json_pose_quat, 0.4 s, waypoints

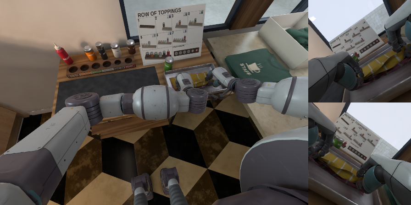R 543 -439 801, 33 -1 -95, 95 0 33, 0, tips 21 50 152, 33 67 154, 8 68 153. L 548 -253 799, 34 0 -94, -94 0 -34, 0, tips 22 -52 152, 33 -69 154, 9 -68 154. Base. Camera 176 -14 1421, 43 -9 -90, -21 -98 0
{"right": {"position": [0.543, -0.439, 0.801], "rotation": [0.121, 0.697, 0.698, 0.113], "gripper": 0.000, "thumb": [0.021, 0.050, 0.152], "index": [0.033, 0.067, 0.154], "middle": [0.008, 0.068, 0.153]}, "left": {"position": [0.548, -0.253, 0.799], "rotation": [0.120, -0.697, 0.696, -0.121], "gripper": 0.000, "thumb": [0.022, -0.052, 0.152], "index": [0.033, -0.069, 0.154], "middle": [0.009, -0.068, 0.154]}, "base": [0.000, 0.000, 0.000]}

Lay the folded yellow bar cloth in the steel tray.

{"right": {"position": [0.540, -0.439, 0.798], "rotation": [0.126, 0.696, 0.697, 0.116], "thumb": [0.023, 0.062, 0.147], "index": [0.032, 0.062, 0.151], "middle": [0.008, 0.062, 0.151]}, "left": {"position": [0.545, -0.253, 0.795], "rotation": [0.123, -0.697, 0.695, -0.123], "thumb": [0.023, -0.062, 0.147], "index": [0.032, -0.064, 0.151], "middle": [0.008, -0.062, 0.151]}}
